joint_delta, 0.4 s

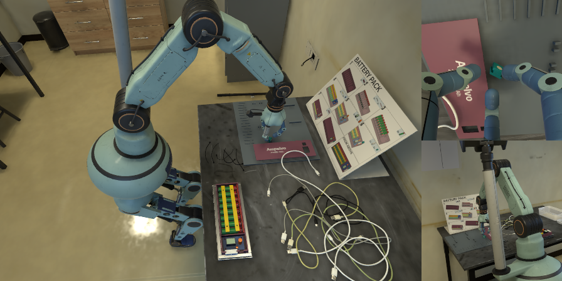R joints -4 26 104 -2 40 -48, 461 29 60, -2 -1 -100, 59 80 -2, 28, tips 0 -23 147, 19 11 146, -18 11 146. Torso joints 185. Base. Camera 213 -659 880, 1 64 -77, 100 -6 -5

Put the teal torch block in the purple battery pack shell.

R492513496507484509501t500500500i500500500m501499500 B500500500
